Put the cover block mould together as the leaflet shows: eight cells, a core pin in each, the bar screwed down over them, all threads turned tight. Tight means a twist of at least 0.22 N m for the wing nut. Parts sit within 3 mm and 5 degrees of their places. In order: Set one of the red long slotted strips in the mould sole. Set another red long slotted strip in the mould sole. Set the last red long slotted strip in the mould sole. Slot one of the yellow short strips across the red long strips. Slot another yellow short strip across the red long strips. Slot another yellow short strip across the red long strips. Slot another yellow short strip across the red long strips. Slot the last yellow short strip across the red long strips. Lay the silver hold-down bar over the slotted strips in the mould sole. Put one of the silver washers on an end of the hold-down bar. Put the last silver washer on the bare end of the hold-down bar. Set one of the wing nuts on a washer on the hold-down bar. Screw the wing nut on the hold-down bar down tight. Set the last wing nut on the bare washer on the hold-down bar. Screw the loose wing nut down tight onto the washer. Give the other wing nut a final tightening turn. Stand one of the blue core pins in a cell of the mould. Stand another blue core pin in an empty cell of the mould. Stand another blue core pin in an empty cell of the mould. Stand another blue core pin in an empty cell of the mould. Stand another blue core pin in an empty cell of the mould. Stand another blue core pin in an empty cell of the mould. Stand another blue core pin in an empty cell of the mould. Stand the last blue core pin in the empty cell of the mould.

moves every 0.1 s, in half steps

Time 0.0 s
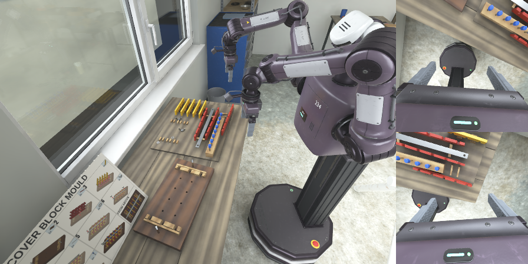C541 R538639536500600500496500600110e613559528 L544638421500600500495500600110e594542360

R502498498 L502498498
R502494498 L502496498
R503486496e496488499 L502488498e497490504
R503476496e496476501 L503476496e495476503
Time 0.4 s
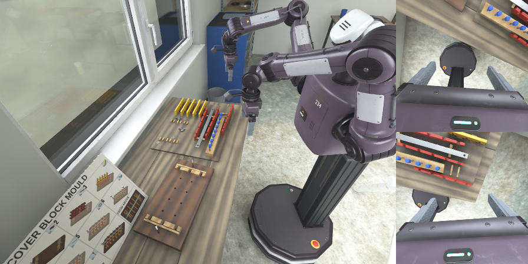C541 R538637536500600500496500600110e613558528 L544636421500600500495500600110e594541360

R502466498e496466501 L503466496e495466503
R504456499e496460499 L503458496e497462504
R502448498e495456495 L502448498e502458502
R503448496e494456497 L502450498e502458502
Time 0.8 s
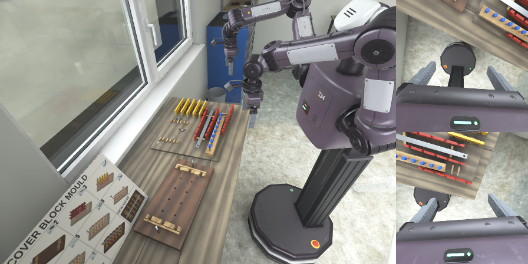C541 R538627536500600500496500600110e613549528 L544626421500600500495500600110e594533360

R503456496e494460499 L502456498e497460504
R502458498e496460499 L502460498e497460504
R502458498e496460499 L502460498e497460504
R502456498e496460499 L503458496e497460504
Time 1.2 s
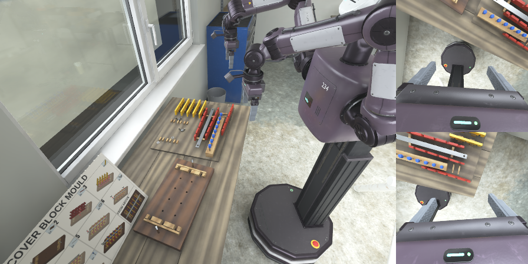C541 R538618536500600500496500600110e613540528 L544617421500600500495500600110e595524360

R502456498e494460499 L505456497e498460502
R502460498e494460501 L504460499e495462503
R502460498e496460501 L502460498e495462505
R504460499e496460499 L502460498e497460506
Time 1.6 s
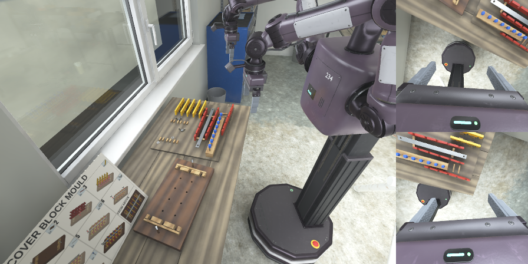C541 R538609536500600500496500600110e613531528 L544608421500600500495500600110e595515360

R503458496e496460499 L502460498e497460504
R503456496e496460499 L503458496e497460504
R503458496e494460499 L503458496e497460504
R502458498e494460499 L503458496e497460504
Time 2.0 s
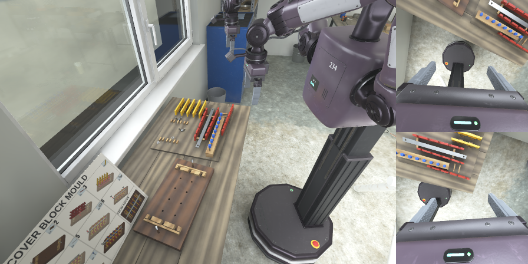C541 R538600536500600500496500600110e613522528 L544599421500600500495500600110e595506360

R504460499e496460501 L502460498e495462503
R504462499e496462501 L502462498e493462503
R502468498e495464503 L502468498e491464505
R503476496e493472505 L502478498e491472505
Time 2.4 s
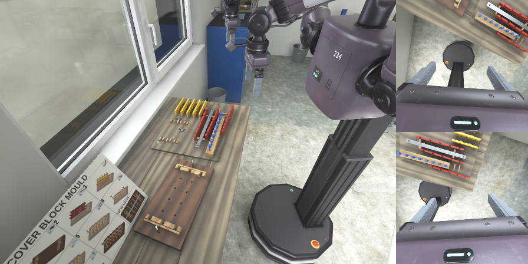C541 R538592536500600500496500600110e613513528 L544591421500600500495500600110e594497360

R503488496 Le495486505
L503498496
hold
hold
hold
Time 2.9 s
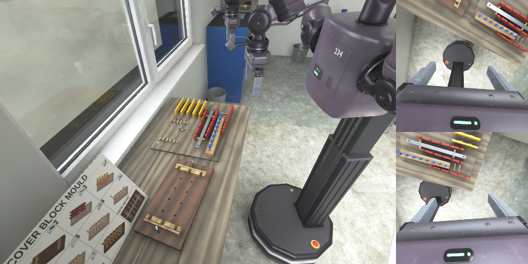C541 R538592536500600500496500600110e613512528 L544591421500600500495500600110e594495360

B500500505
B500501515
B500502527
B501502538
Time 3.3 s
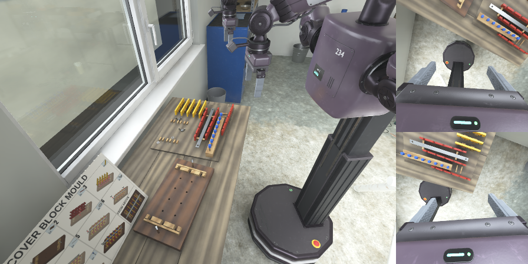C541 R533592531500600500491500600110e608512527 L545591417500600500491500600110e597495358

B501502548
B501503557
B500504565
B500504571
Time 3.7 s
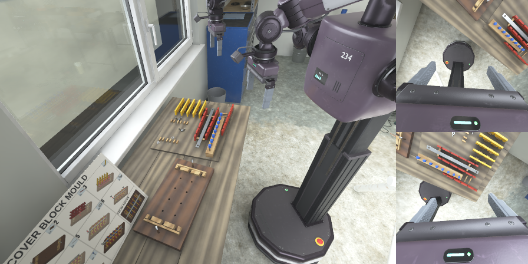C541 R515592510500600500474500597110e590511519 L546591400500600500474500597110e607495350

B500504574
B501504575
B501504575
B501504573
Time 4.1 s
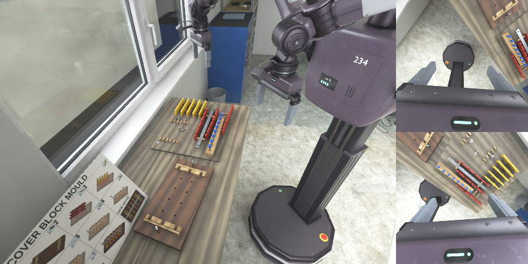C541 R498592477500600500453500588110e569511503 L553591377500600500453500588110e624495343

B501504569
B501503562
B500503554
B500503545
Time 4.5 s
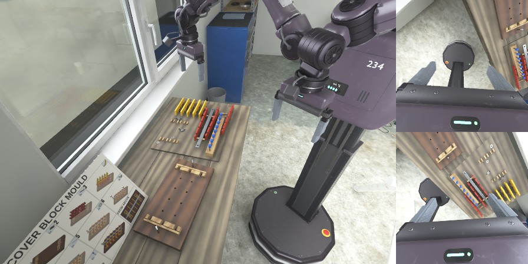C541 R489592447500600500437500577110e554511487 L562591359500600500437500577110e639495340

B500502535
B500501523
B500500510
hold
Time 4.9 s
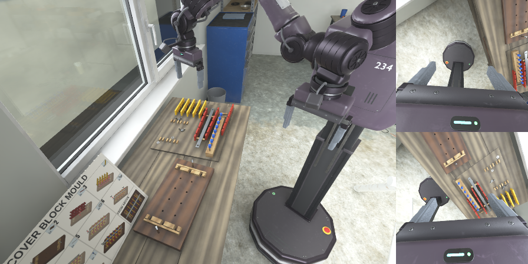C541 R487592435500600500431500572110e549512479 L568591353500600500431500572110e645495340

hold
hold
hold
hold
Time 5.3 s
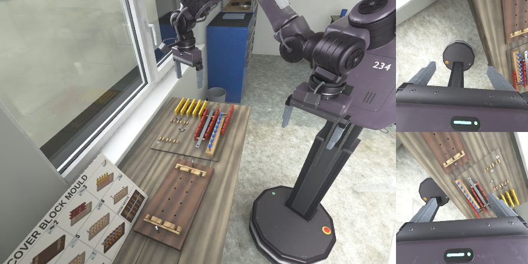C541 R487592436500600500431500572110e549512480 L567591354500600500431500572110e645495340

hold
hold
hold
hold
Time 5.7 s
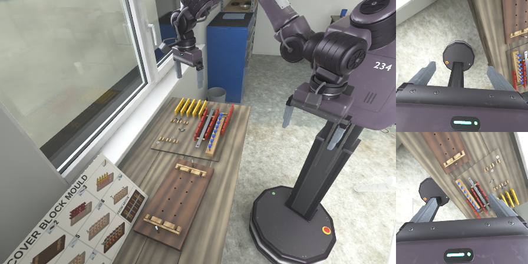C541 R487592436500600500431500572110e549512480 L567591354500600500431500572110e645495340

hold
R501502496500498502500
R495508491497494504500
R488514486495488505500e483520507
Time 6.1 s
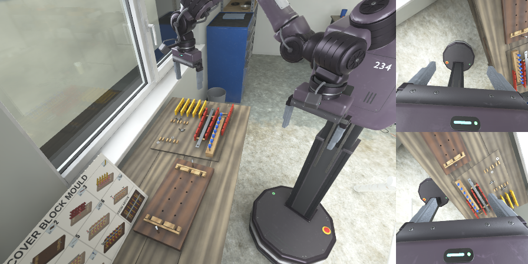C541 R486593435499600499429500571110e548512480 L567591354500600500431500572110e645495340

R481520481493486509500e478528513
R474526474492484513500e475532514
R471530467490480515500e473538516
R468532459487478516500e471546518
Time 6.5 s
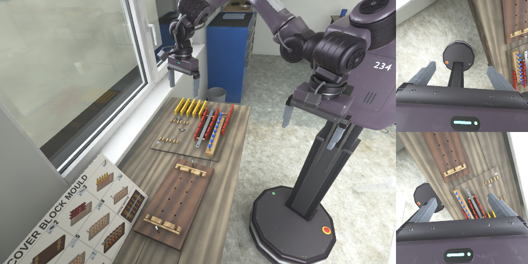C541 R480599429491599492421498561110e543519483 L567591354500600500431500572110e645495340

R463530454485478520500e470556522
R460528447482480524500e470564524
R456528443480482527500e472570524
R453524438479484531500e473576520
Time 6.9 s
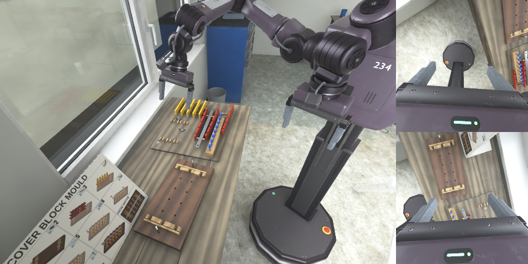C541 R470606417477595477413491549110e537533489 L567591354500600500431500572110e645495340

R451518438477488533500e477584521
R450510442477492533500e481590519
R449504450476498535500e485598516
R448498459476506535500e492600513
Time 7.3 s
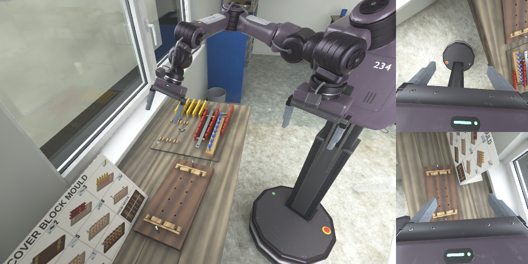C541 R459609405457581460414478546110e533553493 L567591354500600500431500572110e645495340

R446494471477512533500e496600510
R447494488479520531500e504602503
R451494504482526527500
R456500525484532524500e520598499
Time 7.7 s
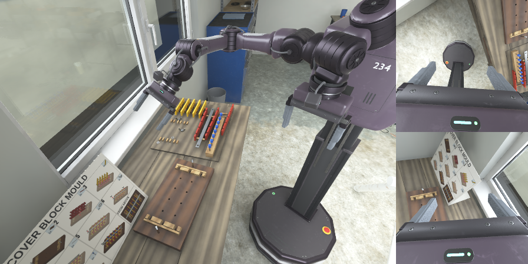C541 R446608401435562456428468562110e534575494 L567591354500600500431500572110e645495340

R461508542487536518500e526602492
R469516556490540513500e530596489
R477524567493542509500e535588485
R488534575496544501500e537582482
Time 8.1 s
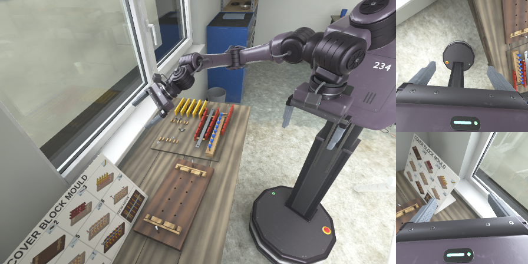C541 R438612413418551473453468582110e541596492 L567591354500600500431500572110e645495340

R498544579497544495500e536574477
R508550578499542492500e538566478
R520556578500538488500e540560478
R527556573500536486500e538552478
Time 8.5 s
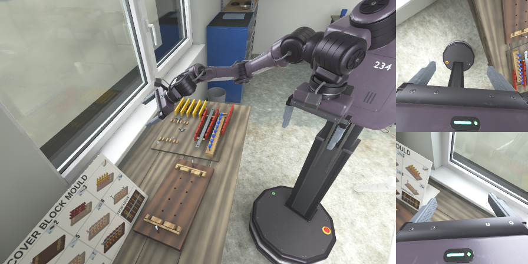C541 R439624431418557499479471593110e550612487 L567591354500600500431500572110e645495340

R532556566502532484500e534544479
R536552556502528484500e529536480
R535546548500524486500e527528482
R533538538500520486500e521522483
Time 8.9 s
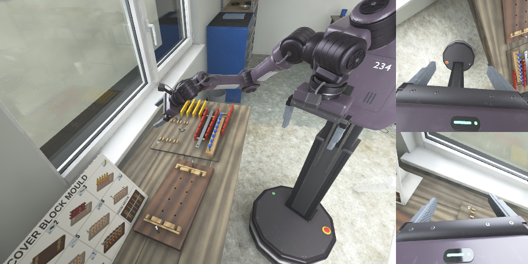C541 R445636444427566516496472596110e558620483 L567591354500600500431500572110e645495340

R530530529502516488500e514516486
R523520520501510492500
R515510510501506496500
R508502503
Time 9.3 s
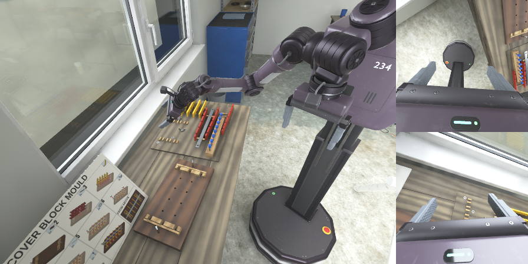C541 R450641449433571523503471596110e561623481 L567591354500600500431500572110e645495340

hold
R502498500
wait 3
R504496499
R506494499
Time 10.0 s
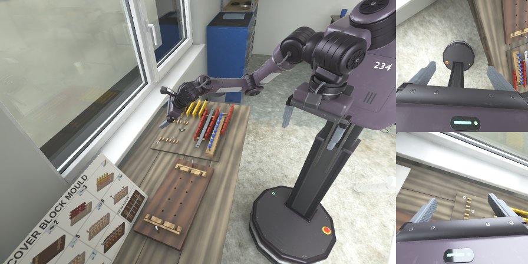C541 R450642449433571523503471596110e561623481 L567591354500600500431500572110e645495340

hold
hold
hold
R502498500474528508500
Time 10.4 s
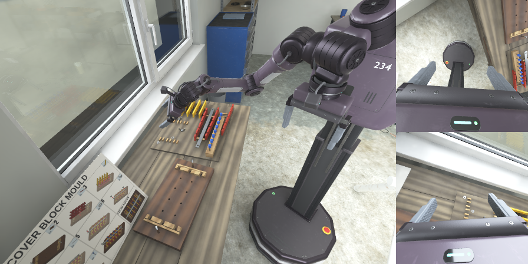C541 R450641449433571523506474596110e561623481 L567591354500600500431500572110e645495340

R502496500447556518500
R504498499438564523500
R506498501442560521460
R518504515462542510460
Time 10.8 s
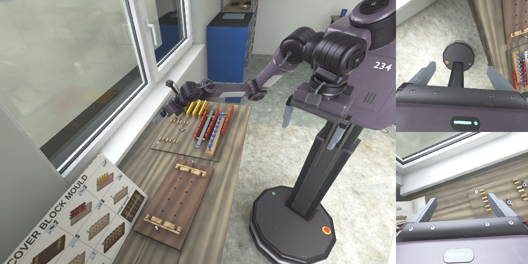C541 R451642449433571522549519585110e565627476 L567591354500600500431500572110e645495340

R534512530480522501460
R548522542485514496500
R561528552481516491460
R566530557481518491460
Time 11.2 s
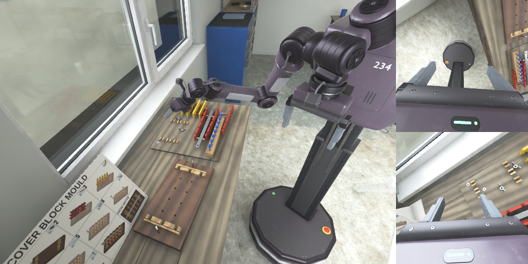C541 R462647459440577520561528574067e576634469 L567591354500600500431500572110e645495340

R566532557481520491460
R566532559481520491462
R566532559481522489500
R566532559483522489500
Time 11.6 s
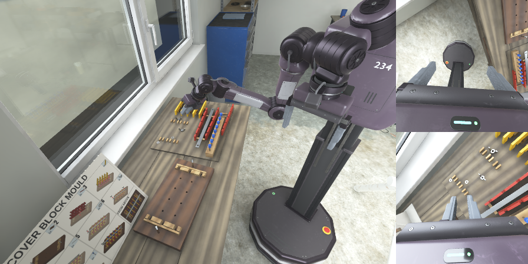C541 R476655472449584517574533559022e587639453 L567591354500600500431500572110e644495340

R566530559483522489500
R566530559483522489500
R566530559485522490500
R568530559485524490500
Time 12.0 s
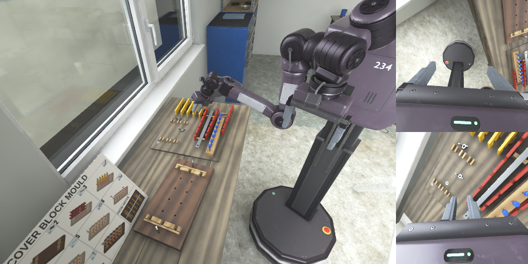C541 R490662485458590514585533542022e588639437 L567591354500600500431500572110e644495340

R568530559485524490500
R566530559488524488500
R566530559488524488500
R568530559488524488500
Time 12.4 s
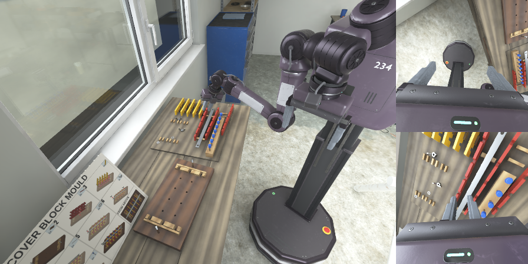C541 R504670498469594511593529522022e584638430 L567591354500600500431500572110e644495340

R568530559488524488500
R568530559488524488500
R566528559490524486500
R566528559492526487500
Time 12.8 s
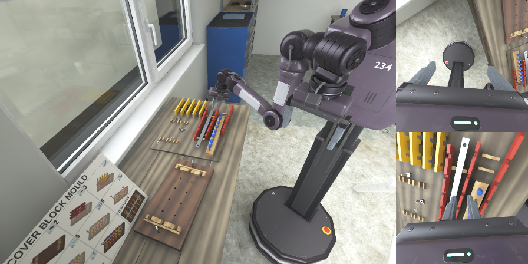C541 R518677511480598507598520502022e580638433 L567591354500600500431500572110e644495340

R568530557492526487500
R568530559492524487500
R568530559492524487500
R568530557492526487500
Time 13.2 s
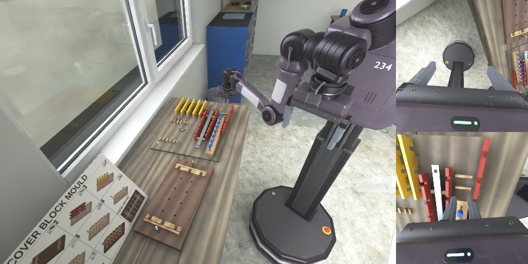C541 R533684524491600503598509482022e580639442 L567591354500600500431500572110e644495340

R564530555494524487500
R553528547496520489500
R541526535497516491500
R529522523499510494500
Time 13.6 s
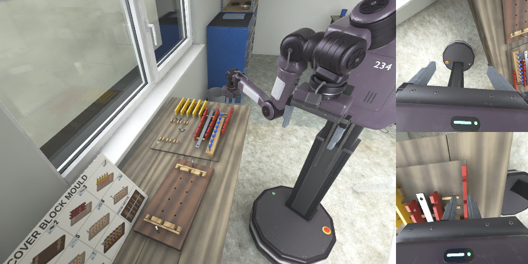C541 R543690534499600500595501468022e582639451 L567591354500600500431500572110e644495340

R518516513501506496500
R509510506
R504506503500500500500
R504504501
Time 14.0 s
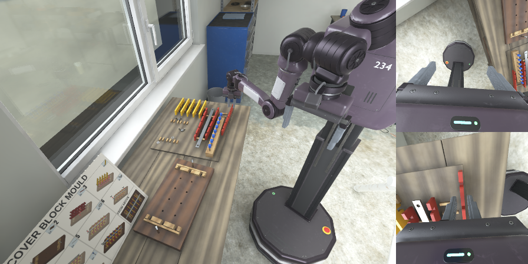C541 R545693535500600500594500466022e583638453 L567591354500600500431500572110e644495340

R502502500
hold
hold
hold
R504512499500502500500
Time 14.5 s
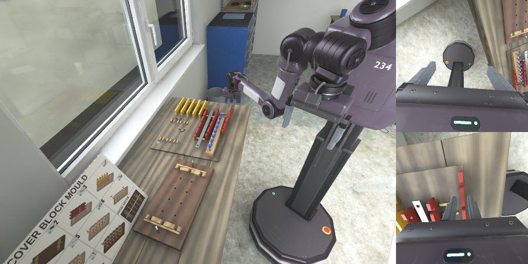C541 R545693535500600500594500466022e583638453 L567591354500600500431500572110e644495340

R504524499
R504528499
R502524500
R502516500
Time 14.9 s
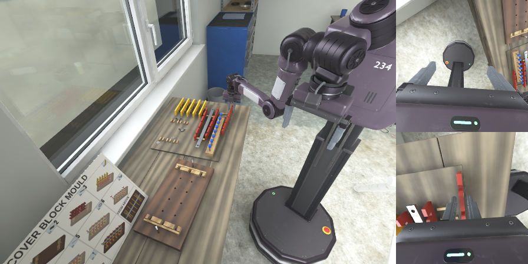C541 R545699535500600500594500466022e583638453 L567591354500600500431500572110e644495340

R502506500
hold
R502500498500500502478
hold
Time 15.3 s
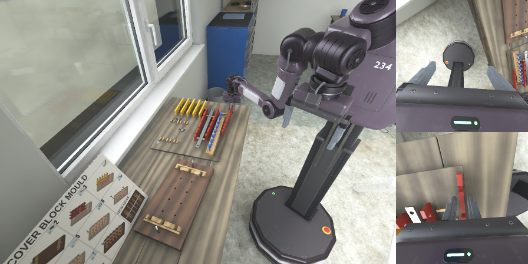C541 R545700535500600500594500466022e583638453 L567591354500600500431500572110e644495340

R502498500500500500500
hold
hold
hold
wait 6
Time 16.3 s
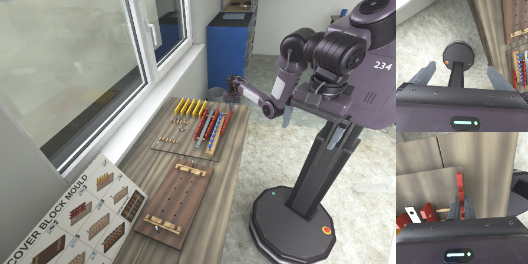C541 R545700535500600500594500466008e583638453 L567591354500600500431500572110e644495340

R502494500
R502478500
R502456498
R499434492
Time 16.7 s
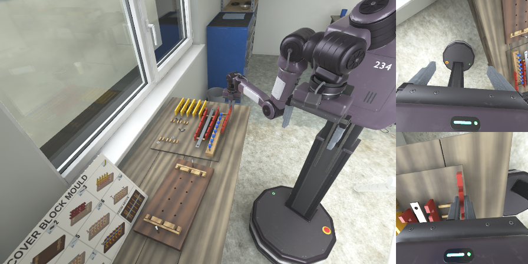C541 R545693534500600500594500466008e583638453 L567591354500600500431500572110e644495340

R495416481e509502497
R486418459
R474440431
R467466412
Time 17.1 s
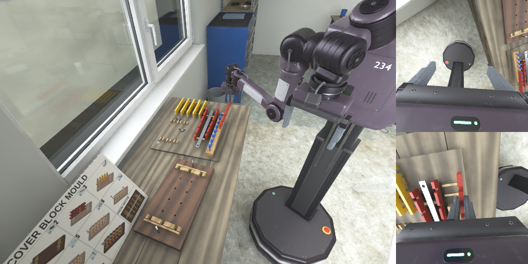C541 R540678523500600501594500466008e587639449 L567591354500600500431500572110e644495340

R465488401
R463498399
R463500401498502502500
R463498401
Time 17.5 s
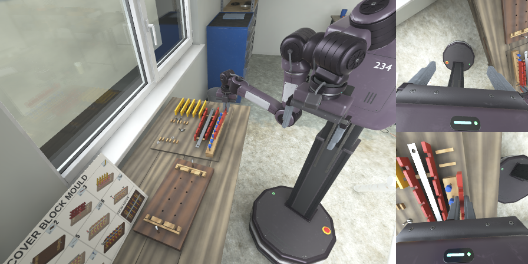C541 R532678501500600500594500465008e595639441 L567591354500600500431500572110e644495340

R463498403
R461498401e536494514
R461498401
R463498401
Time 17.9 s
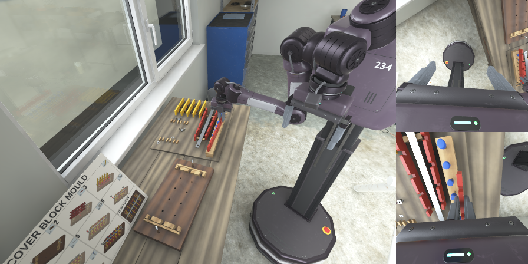C541 R523678479500600500593500465008e603638442 L567591354500600500431500572110e644495340

R463498401500502500500
R463498401
R461498403
R461498403
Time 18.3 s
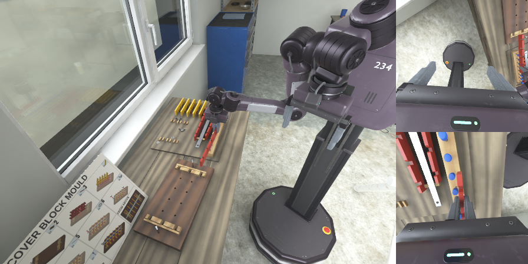C541 R514678457500600501593500464008e603638448 L567591354500600500431500572110e644495340

R461498401e465506505
R461496401e458506499
R461496401e449506500
R461498401e442504497
